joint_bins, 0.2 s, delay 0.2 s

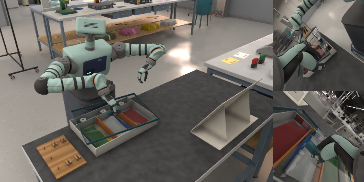R joints 92 67 -70 119 84 -90 110, 557 -150 97, 1 9 -100, 100 -7 0, 11, tips 15 27 104, 15 51 106, 4 50 104. L joints 83 71 -45 108 143 -89 -9, 479 146 169, 0 0 -100, 3 100 0, 17, tips 12 -24 104, 18 -54 105, 3 -55 105. Torso joints 146. Base. Camera 1462 -756 856, -66 57 -50, 65 76 0

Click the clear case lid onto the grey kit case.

127 129 129 129 128 129 127 1 128 128 128 128 128 128 128 128 128 128 128 128 128 128 128 128 55 128 128 128 128 128 128 128 128 128 128 128 128 128
